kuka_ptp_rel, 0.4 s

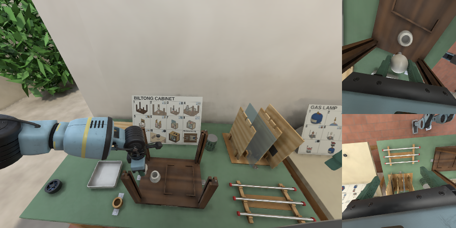R joints 123 101 -79 128 -75 111 -149, 265 -466 379, 0 1 -100, 1 100 1, 110. L joints 105 23 -114 99 -97 66 -11, 441 93 106, 0 0 -100, -100 -2 0, 43. Torso joints 471. Base. Head -6 40. Camera 155 -8 660, 76 -8 -64, -10 -100 0

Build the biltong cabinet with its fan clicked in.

R: PTP_REL {A1 0.02, A2 -0.04, A3 0.04, A4 0.07, A5 0.05, A6 0.03, A7 0.11}
L: PTP_REL {A1 -1.19, A2 -6.14, A3 1.08, A4 -2.91, A5 0.26, A6 0.63, A7 -5.40}
L: GRIP(38.0)
